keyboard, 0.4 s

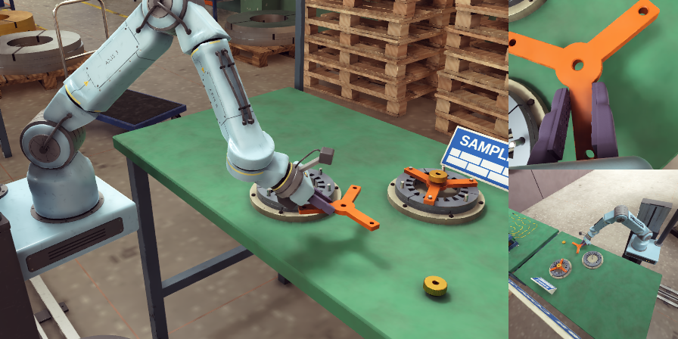R 132 554 906, 78 63 4, 6 -1 -100, 21. Base. Camera 636, -1 46 89, 100 2 0

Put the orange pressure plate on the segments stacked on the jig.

> a33 r4 w70 q16 x12
